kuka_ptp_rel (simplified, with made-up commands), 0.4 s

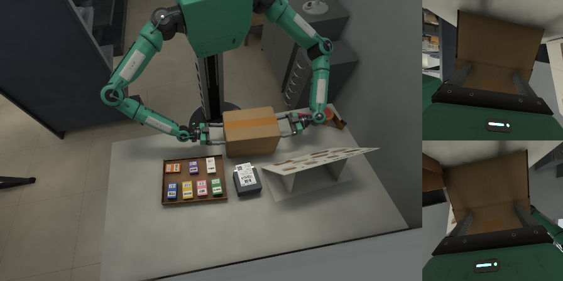R joints 54 56 -102 102 18 27 31, 480 -131 115, 24 94 -22, -97 25 0, 100. L joints 46 42 -74 70 -33 71 69, 553 154 114, -24 -94 -22, 97 -25 0, 100. Torso joints 731. Base. Camera 1055 -326 1066, -50 11 -86, 33 94 -7

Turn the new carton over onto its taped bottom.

R: PTP_REL {A1 0.35, A2 2.11, A3 2.11, A4 3.84, A5 -1.18, A6 -3.03, A7 -2.87}
R: GRIP(100.0)
L: PTP_REL {A1 -0.04, A2 2.50, A3 1.71, A4 5.06, A5 -0.59, A6 -3.02, A7 -2.21}
L: GRIP(99.9)
